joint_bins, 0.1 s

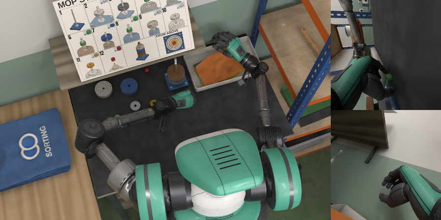R joints 46 5 5 46 115 -57 -104, 710 -119 134, 62 71 -34, 27 21 94, 20, tips 15 29 124, 21 64 125, 4 65 125, -12 64 122, -28 67 109. L joints 90 41 -118 101 -12 -8 32, 544 25 14, 75 -14 -65, 18 98 -1, 26, tips 15 -18 125, 15 -75 125, 6 -44 74, -10 -40 66, -22 -39 59. Torso joints 247. Base. Camera -278 143 1709, 41 -1 -91, -12 -99 -4

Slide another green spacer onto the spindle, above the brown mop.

128 128 128 128 128 128 128 54 128 128 128 128 128 128 128 128 128 128 128 128 128 128 128 128 128 128 128 128 128 128 70 128 128 128 128 128 128 128 128 128 128 128 128 128 128 128 128 128 128 128
